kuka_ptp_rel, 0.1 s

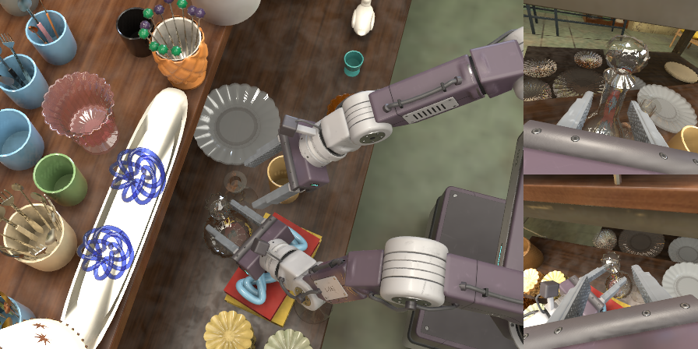R joints -27 36 81 0 20 0, 607 94 324, 61 31 -73, 46 -89 0, 69. L joints 7 62 94 -43 -45 18, 672 133 161, 81 -39 -44, -43 -90 0, 58. Torso joints 340. Camera 441 461 1446, 14 -32 -94, -96 -28 -4

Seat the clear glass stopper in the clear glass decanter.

L: PTP_REL {A1 1.61, A2 -3.05, A3 5.21, A4 -0.52, A5 -1.97, A6 -1.44}
L: GRIP(63.0)
